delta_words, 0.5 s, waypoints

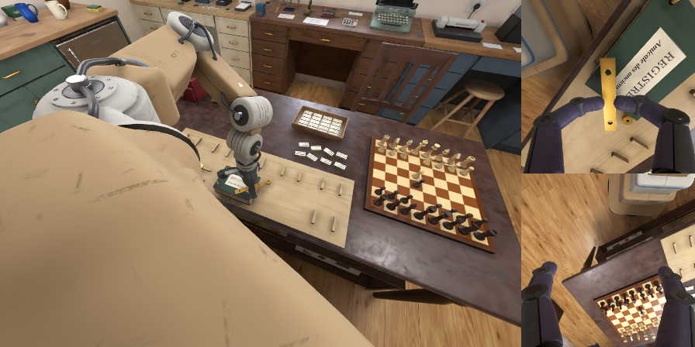R 395 281 -78, 0 100 0, -61 0 79, 126, tips 0 -74 146, 0 74 147. L -41 554 306, -1 100 0, -33 -1 94, 10, tips 0 15 130, 0 -12 131. Base. Head 52 56. Camera 632, 0 83 56, 100 0 0

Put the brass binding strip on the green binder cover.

R right 0 L left 61 down 2 away 41 ccw 33 close 10t500497498i500506497 B500500500 E500500
